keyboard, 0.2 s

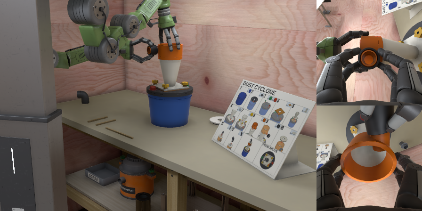R 58 210 1849, 19 98 6, -31 0 95, 112, tips 19 -65 147, 18 63 147, -18 63 147, -18 -65 147. L -36 229 1838, 99 0 -13, 0 100 0, 35, tips 19 25 146, 18 -26 146, -18 -27 146, -18 26 146. Base. Camera 594, 0 27 96, 100 0 0

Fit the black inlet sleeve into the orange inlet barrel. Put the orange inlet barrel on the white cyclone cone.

R> z10 thumb -1 -6 0 index 0 8 0 middle 0 8 0 ring 0 -9 0 L> z14 thumb 0 9 0 index 0 -10 0 middle 0 -9 0 ring 0 9 0
